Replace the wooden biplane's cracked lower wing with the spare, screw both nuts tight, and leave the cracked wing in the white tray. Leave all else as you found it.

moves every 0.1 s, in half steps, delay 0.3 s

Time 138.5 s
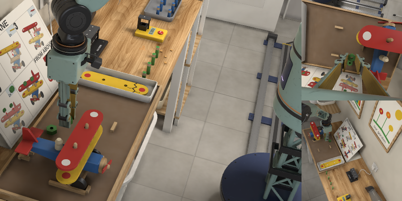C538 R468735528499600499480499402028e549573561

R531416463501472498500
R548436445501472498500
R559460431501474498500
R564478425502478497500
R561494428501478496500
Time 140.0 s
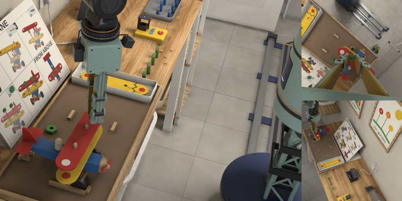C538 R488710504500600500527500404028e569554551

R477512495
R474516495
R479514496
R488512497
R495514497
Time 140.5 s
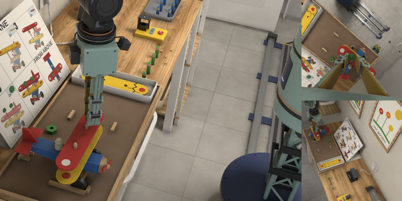C538 R485712503501600501527500404028e568556550

R498512499499500502500
R500508500
hold
R500502500500506500500
R500502500500534500500
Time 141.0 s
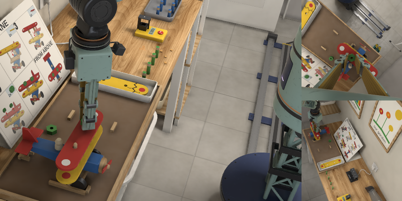C538 R483715503500600500527500404028e565560549

R500504500500564500500
R500504500500580500500
R500504500500582500500
R500504500500582500500
R500502500500584500500
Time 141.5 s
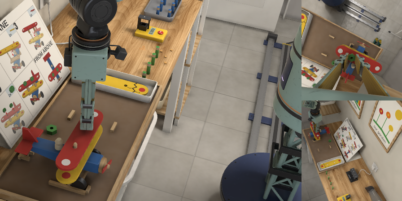C538 R483715503500600500496500400028e565560549

R500502500500584500500
R500504500500582500500
R500504500500582500500
R500502500500582500500
R500502500500582500500
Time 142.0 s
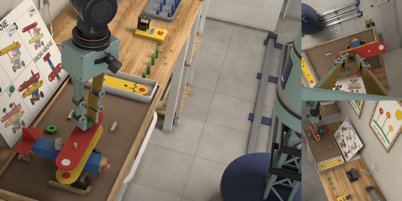C538 R483716503500600500428500430028e565560549

R500504500500584500500
R500504500500584500500
R500504500500582500500
R500502500500582500500
R500504500500582500500
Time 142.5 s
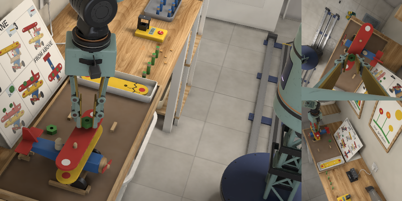C538 R483716503500600500400500499028e565560549

R500504500500582500500
R500504500500582500500
R502504501500582500500
R502502501500582500500
R502502501498582499500
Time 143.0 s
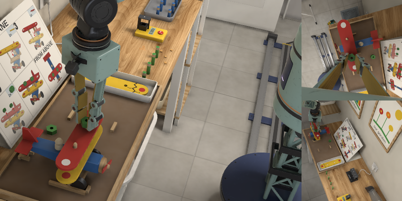C538 R483716503500600500427500568028e565560549

R500504500498582499500
R500504500500584500500
R501504498500582500500
R500502500498582499500
R500504500498582499500
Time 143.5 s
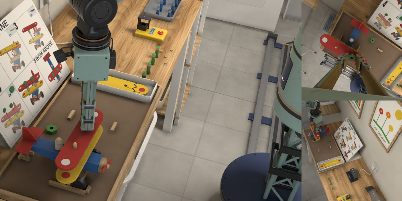C538 R483716503500600500494500600028e565560549

R500504500500582500500
R501504498500582500500
R501504498498584499500
R501504498500584500500
R501504498500582500500
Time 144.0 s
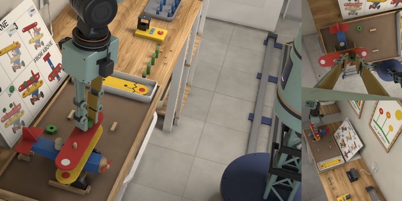C538 R483716503500600500565500576028e565560549

R501504498500582500500
R500504500498582499500
R500504500500582500500
R500504500500582500500
R499502497500582500500
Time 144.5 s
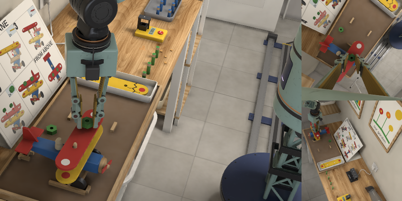C538 R483716503500600500599500510028e565560549

R498504499500582500500
R498502499500572500500
R500502500500542500500
R500502500500514500500
hold
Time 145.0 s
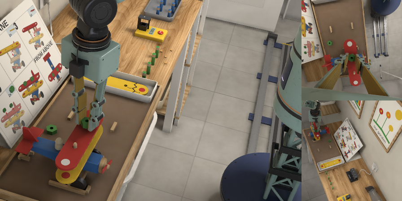C538 R483716503500600500580500439028e565560549

hold
R498502499500500500513
hold
hold
hold
R500500500500488500500
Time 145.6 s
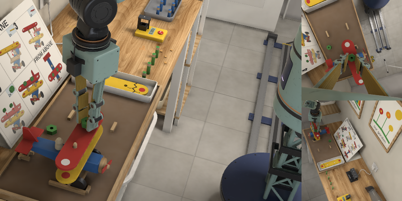C538 R483716503500600500571500430030e565560549

R500500500500458500500
R500500500500430500500
R500500500500416500500
R500500500500414500500
R500500500500416500500
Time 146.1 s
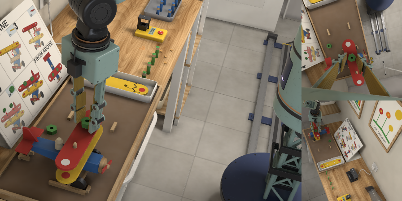C538 R483717503500600500580500440041e564560549

R500498500500416500500
R500500500500416500500
R500500500500416500500
R500500500500416500500
R500500500500416500500
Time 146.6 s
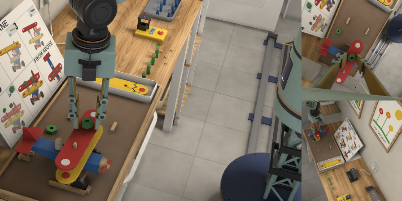C538 R483716503500600500599500513041e565560549

R502500501500416500500
R500500500500416500500
R500498500500416500500
R500500500500416500500
R500500500500416500500
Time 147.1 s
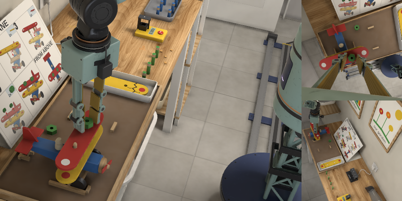C538 R483716503500600500561500579041e565560549

R500500500500416500500
R500500500500416500500
R500500500500416500500
R500500500500416500500
R500500500500416500500
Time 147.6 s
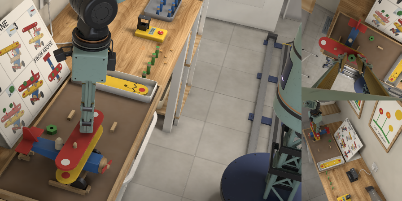C538 R483716503500600500488500599041e565560549

R500500500500416500500
R500500500500416500500
R500500500500416500500
R500498500502416501500
R500500500502416501500
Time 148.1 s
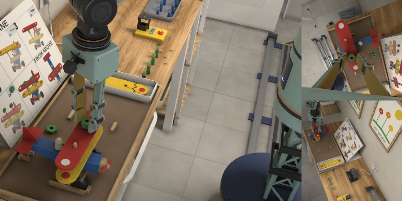C538 R483716503500600499422500562041e565560550

R500500500500416500500
R500500500500416500500
R500500500500416500500
R501498498500416500500
R500500500500416500500
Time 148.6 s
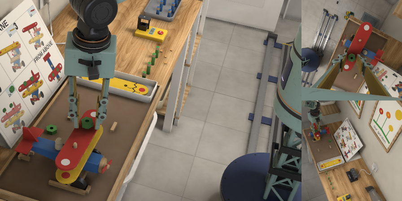C538 R483716503500600500401500489041e565560549

R500500500500416500500
R500500500500416500500
R499500502500416500482
R500500500500438500500
R500500500500472500500
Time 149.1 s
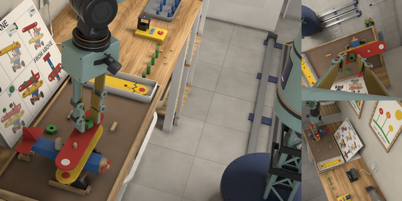C538 R483716503500600500437500423041e565560549

R500500500500494500500
hold
hold
R500500500500502500493
R500500500500522500504
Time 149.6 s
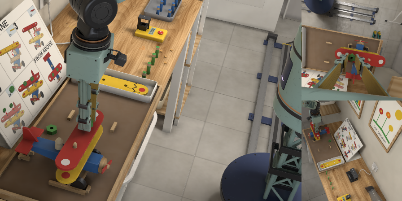C538 R483716503500600500476500403029e565560549

R500500500500556500500
R500500500500578500500
R500500500500584500500
R500500500500584500500
R500500500500584500500
R500500500500584500500
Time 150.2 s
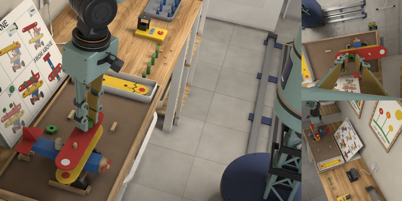C538 R483716503500600500438500421028e565560549

R500500500500584500500
R500500500500584500500
R500500500500584500500
R500500500500584500500
R500500500500584500500
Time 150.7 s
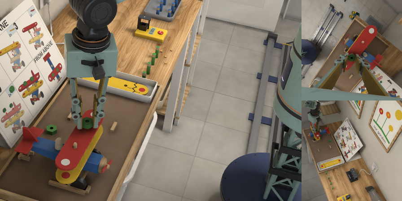C538 R483716503500600500401500487028e565560549

R500500500500584500500
R500500500500584500500
R500500500500584500500
R500500500500586500500
R500500500500584500500
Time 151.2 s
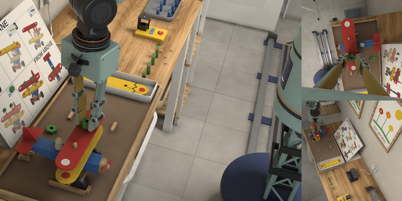C538 R483716503500600500420500560028e565560549

R500500500500584500500
R500500500500584500500
R500500500500584500500
R500500500500584500500
R500500500500586500500
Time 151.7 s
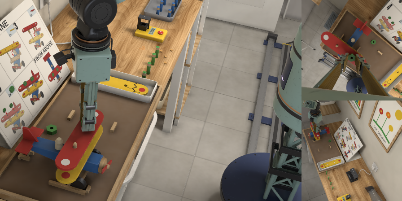C538 R483716503500600500486500599028e565560549

R500500500500584500500
R500500500500584500500
R500500500500584500500
R500500500500584500500
R500500500500584500500
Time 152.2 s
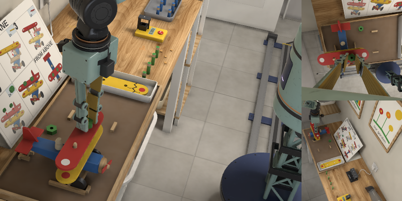C538 R483717503500600500553500585028e565560549

R500500500500584500500
R500500500500584500500
R500500500500584500500
R500500500500584500500
R500500500500584500500
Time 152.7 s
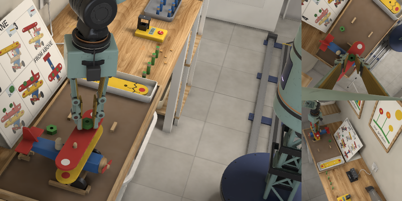C538 R483717503500600500599500516028e565560549

R500500500500586500500
R500500500500580500500
R500500500500550500500
hold
R500500500500502500500
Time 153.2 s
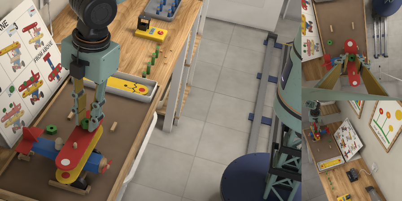C538 R483717503500600500581500441028e565560549

hold
R500500500500500500513
hold
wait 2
R500500500500494500500
R500500500500466500500
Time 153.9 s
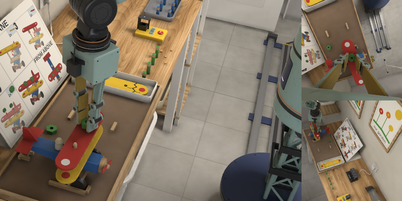C538 R483717503500600500572500430031e565560549

R500500500500434500500
R500500500500418500500
R500500500500414500500
R500500500500416500500
R500500500500416500500
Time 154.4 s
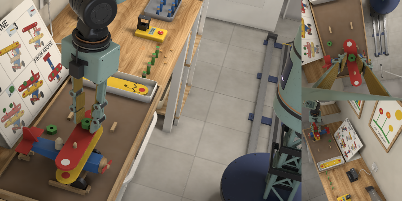C538 R483717503500600500586500450042e565560549

R500500500500416500500
R500500500500416500500
R500500500500416500500
R500500500500416500500
R500500500500416500500
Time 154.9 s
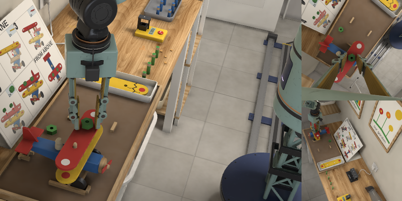C538 R483717503500600500597500525042e565560549

R500500500500416500500
R500500500500416500500
R500500500500416500500
R500500500500416500500
R500500500500416500500
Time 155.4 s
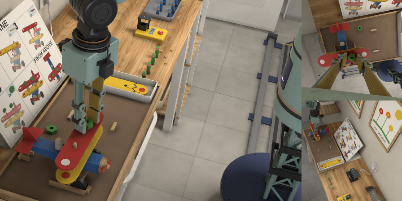C538 R483717503500600500551500586042e565560549

R500500500500416500500
R500500500500416500500
R500500500500416500500
R500500500500416500500
R500500500500416500500
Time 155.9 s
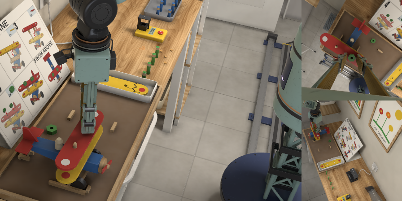C538 R483717503500600500476500597042e565560549

R500500500500416500500
R500500500500416500500
R500500500500416500500
R500500500500416500500
R500500500500416500500
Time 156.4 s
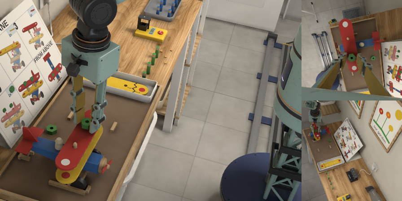C538 R483717503500600500415500552042e564560549

R500500500500416500500
R500500500500416500500
R500500500500416500500
R500500500499416502500
R500498500499416502500
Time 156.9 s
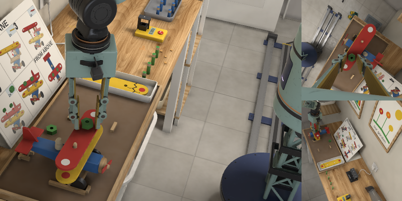C538 R483717503500600500403500477042e564560549

R500498500500416500500
R500500500500416500500
R500502500500432500481
R500500500500464500500
hold
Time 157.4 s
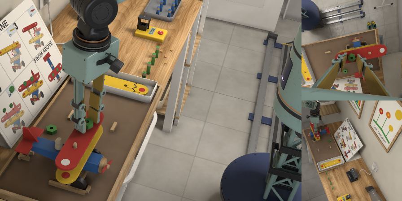C538 R483716503500600500447500415042e565560549

hold
hold
hold
R500500500500516500500
R500500500500548500493
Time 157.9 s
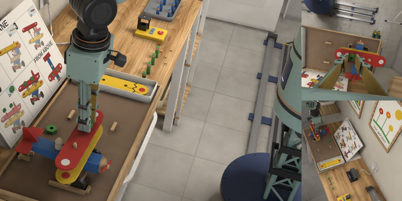C538 R483717503500600500476500403029e565560549

R500500500500574500504
R500500500500584500500
R500500500500584500500
R500500500500584500500
R500500500500584500500
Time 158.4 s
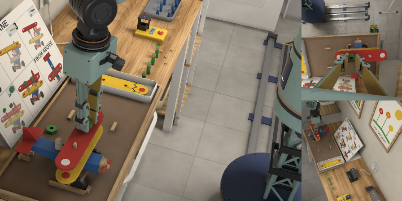C538 R483717503500600500448500415028e565560549

R500500500500584500500
R500500500500584500500
R500500500500584500500
R500500500500584500500
R500500500500584500500
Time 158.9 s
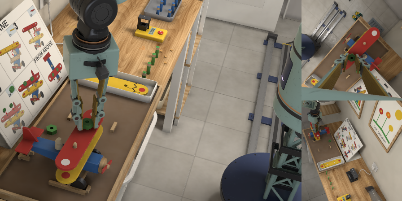C538 R483717503500600500403500476028e565560549

R500500500500584500500
R500500500500586500500
R500500500500586500500
R500500500500584500500
R500500500500584500500
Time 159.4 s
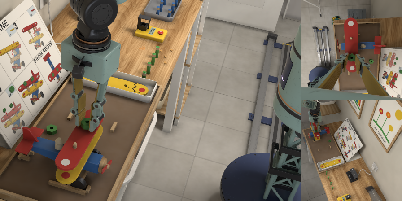C538 R483717503500600500414500551028e565560549

R500500500500584500500
R500500500500584500500
R500500500500584500500
R500500500500584500500
R500500500500584500500
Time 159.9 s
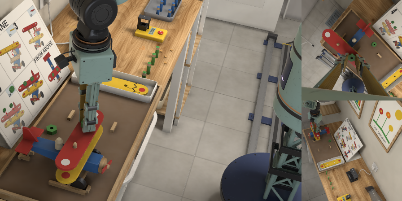C538 R483717503500600500475500597028e565560549

R500500500500584500500
R500500500500584500500
R500500500500584500500
R500500500499584502500
R500500500499584502500
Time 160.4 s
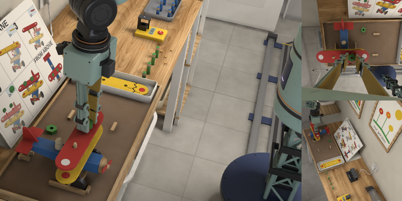C538 R483717503500600500550500586028e564561549

R500500500500584500500
R500500500500586500500
R500500500500586500500
R500500500500584500500
R500500500500584500500
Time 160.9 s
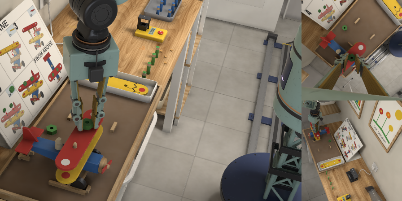C538 R483717503500600500596500526028e564561549

R500500500499584502500
R500500500500582500500
R500500500500556500500
R500500500500524500500
hold
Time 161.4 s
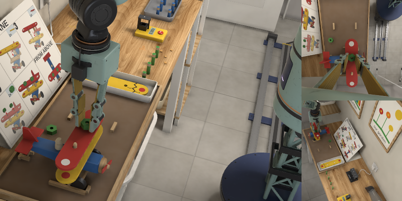C538 R483717503500600500587500450028e564561549

hold
R500500500500498500513
hold
hold
hold
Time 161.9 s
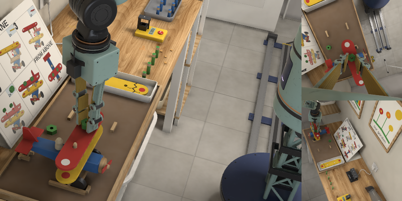C538 R483717503500600500572500430028e564561549

R500500500500498500500
R500500500500472500500
R500500500500440500500
R500500500500420500500
R500500500500416500500
